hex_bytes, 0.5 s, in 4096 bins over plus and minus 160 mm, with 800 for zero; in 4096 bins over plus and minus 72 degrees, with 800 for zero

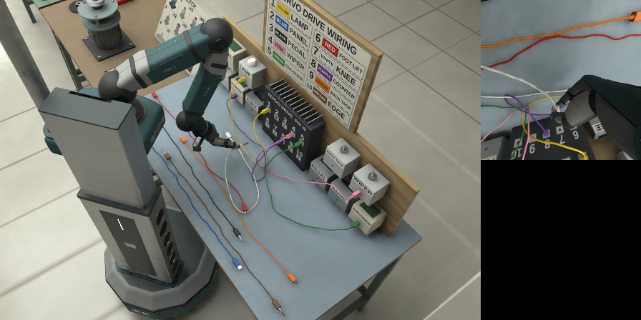R -13 1274 1008, 95 28 -14, -17 84 51, 4, tips 16 34 124, 16 60 125, 6 45 63. Base. Camera 2158, 0 80 59, 100 0 0

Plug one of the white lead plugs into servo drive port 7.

6958D1A328137BB80CFFF800800800800800800800800800800800800
